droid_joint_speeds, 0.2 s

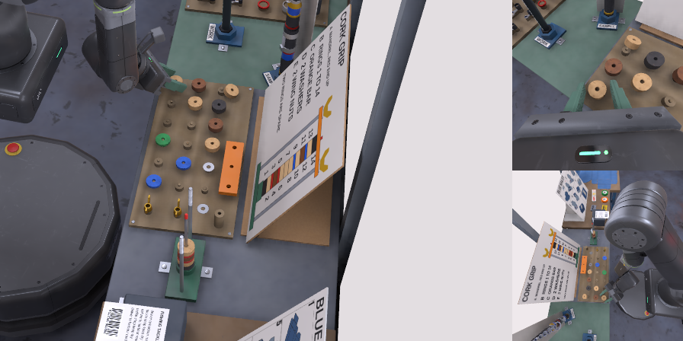R joints 14 62 119 124 46 -1, 428 81 27, 53 48 -70, 68 -73 1, 42. Torso joints 485. Base. Camera 753 -1185 1402, -6 61 -79, 98 18 7

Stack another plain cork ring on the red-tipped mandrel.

[0.00, 0.02, 0.00, 0.02, 0.01, -0.02, 0.61, 0.000, 0.000, 0.000, 0.00]
